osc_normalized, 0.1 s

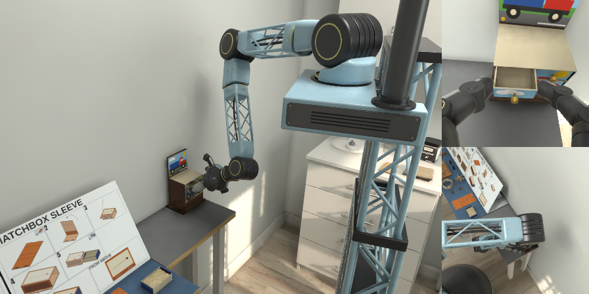R 564 -151 917, 79 -28 -55, -30 -95 6, 50, tips 0 -38 176, 30 100 174, 0 36 178, -30 107 171. Camera 35 1046 1653, 31 -86 -40, -94 -34 1

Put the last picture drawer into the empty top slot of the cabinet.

[0.000, 0.000, 0.000, 0.000, 0.000, 0.000, 0.32, 0.000, -0.006, 0.000, 0.000, 0.000, 0.000, 0.000, 0.010, 0.000, 0.000, 0.000, 0.000]
